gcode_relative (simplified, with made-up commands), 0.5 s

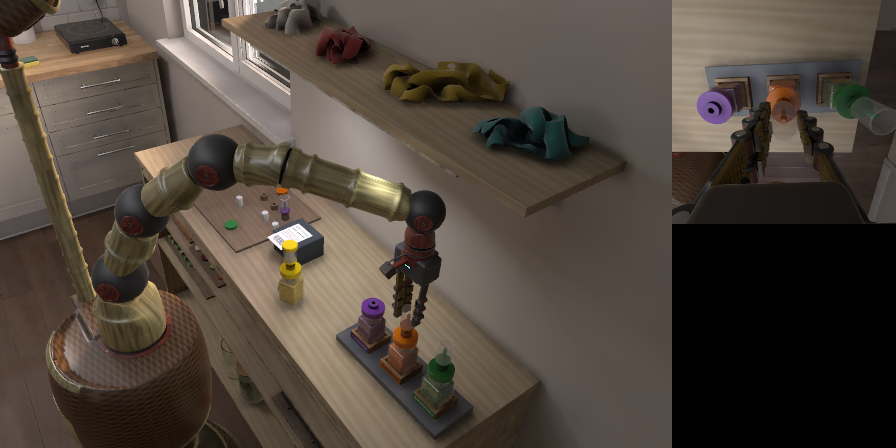R 505 -501 216, 0 0 -100, -1 -100 0, 31. Base. Camera -174 -1080 1112, 50 63 -60, 79 -61 2

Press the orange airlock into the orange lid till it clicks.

G91 G1 X-0.9 Y1.0 Z-10.6 A0.0 B0.0 C0.0 S22.5
